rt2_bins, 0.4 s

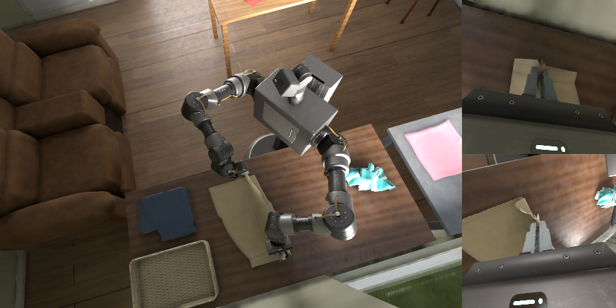R 415 39 227, -43 25 -87, -74 44 50, 4. L 575 427 140, 22 42 -88, 87 -48 -1, 8. Base. Camera 643 276 1367, -20 -29 -93, -72 70 -7

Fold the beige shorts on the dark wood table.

0 156 112 104 128 128 128 255 145 119 115 134 138 131 244 128 128 128
